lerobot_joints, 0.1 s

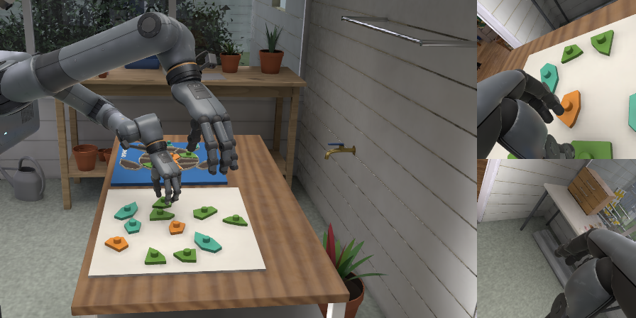R joints 92 60 -57 38 -124 85 -141, 739 -431 1230, 0 0 -100, 69 -72 0, 96, tips 17 -13 122, 29 106 123, 6 107 125, -18 107 121. L joints 25 51 -44 122 41 -60 20, 527 96 889, 0 0 -100, -75 66 0, 38, tips 17 -19 123, 26 -74 125, 6 -74 124, -13 -40 66. Torso joints 677. Base. Camera 871 -1325 1560, -8 93 -35, 99 10 4
{"right_j1.pos": 92.4, "right_j2.pos": 60.1, "right_j3.pos": -57.1, "right_j4.pos": 38.1, "right_j5.pos": -123.5, "right_j6.pos": 85.3, "right_j7.pos": -140.7, "right_grip.pos": 100, "right_thumb_x.pos": 16.9, "right_thumb_y.pos": -12.7, "right_thumb_z.pos": 121.9, "right_index_x.pos": 29.1, "right_index_y.pos": 106.0, "right_index_z.pos": 123.5, "right_middle_x.pos": 5.6, "right_middle_y.pos": 107.0, "right_middle_z.pos": 124.6, "right_ring_x.pos": -18.0, "right_ring_y.pos": 106.8, "right_ring_z.pos": 121.1, "left_j1.pos": 24.6, "left_j2.pos": 51.0, "left_j3.pos": -44.1, "left_j4.pos": 121.5, "left_j5.pos": 41.1, "left_j6.pos": -60.3, "left_j7.pos": 20.2, "left_grip.pos": 40, "left_thumb_x.pos": 16.9, "left_thumb_y.pos": -19.1, "left_thumb_z.pos": 123.1, "left_index_x.pos": 26.0, "left_index_y.pos": -74.1, "left_index_z.pos": 124.6, "left_middle_x.pos": 5.6, "left_middle_y.pos": -73.9, "left_middle_z.pos": 124.0, "left_ring_x.pos": -13.1, "left_ring_y.pos": -40.2, "left_ring_z.pos": 66.5, "t1.pos": 677.5, "forward.pos": 0.0, "left.pos": 0.0, "turn_left.pos": 0.0}

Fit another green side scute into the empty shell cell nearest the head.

{"right_j1.pos": 92.4, "right_j2.pos": 60.2, "right_j3.pos": -57.1, "right_j4.pos": 38.1, "right_j5.pos": -123.5, "right_j6.pos": 85.3, "right_j7.pos": -140.7, "right_grip.pos": 100, "right_thumb_x.pos": 16.8, "right_thumb_y.pos": -12.7, "right_thumb_z.pos": 121.9, "right_index_x.pos": 29.1, "right_index_y.pos": 105.9, "right_index_z.pos": 123.5, "right_middle_x.pos": 5.6, "right_middle_y.pos": 107.0, "right_middle_z.pos": 124.6, "right_ring_x.pos": -18.0, "right_ring_y.pos": 106.8, "right_ring_z.pos": 121.1, "left_j1.pos": 27.8, "left_j2.pos": 40.4, "left_j3.pos": -49.0, "left_j4.pos": 118.1, "left_j5.pos": 27.5, "left_j6.pos": -67.4, "left_j7.pos": 33.4, "left_grip.pos": 40, "left_thumb_x.pos": 16.9, "left_thumb_y.pos": -19.2, "left_thumb_z.pos": 123.1, "left_index_x.pos": 26.2, "left_index_y.pos": -74.3, "left_index_z.pos": 123.9, "left_middle_x.pos": 5.6, "left_middle_y.pos": -73.2, "left_middle_z.pos": 124.0, "left_ring_x.pos": -13.3, "left_ring_y.pos": -40.6, "left_ring_z.pos": 66.1, "t1.pos": 677.5, "forward.pos": 0.0, "left.pos": 0.0, "turn_left.pos": 0.0}
